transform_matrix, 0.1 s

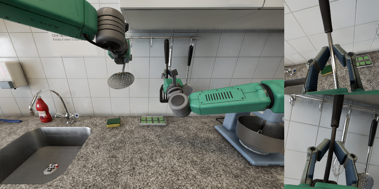R 692 -131 395, 89 6 45, 7 -100 0, 9. L 646 79 457, 94 0 -35, 0 -100 0, 9. Base. Head 0 20. Camera 138 -2 475, 94 0 -35, 0 -100 0
right matrix: -0.452 0.074 0.889 0.692 -0.037 -0.997 0.064 -0.131 0.891 -0.004 0.453 0.395; gripper: 0.009
left matrix: 0.351 0.003 0.936 0.646 -0.003 -1.000 0.004 0.079 0.936 -0.005 -0.351 0.457; gripper: 0.009
base: 0.000 0.000 0.000
head: 0.000 0.349

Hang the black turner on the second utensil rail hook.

right matrix: -0.452 0.074 0.889 0.692 -0.035 -0.997 0.065 -0.132 0.891 -0.002 0.453 0.395; gripper: 0.000
left matrix: 0.396 0.008 0.918 0.649 -0.002 -1.000 0.009 0.065 0.918 -0.006 -0.396 0.460; gripper: 0.000
head: 0.000 0.350
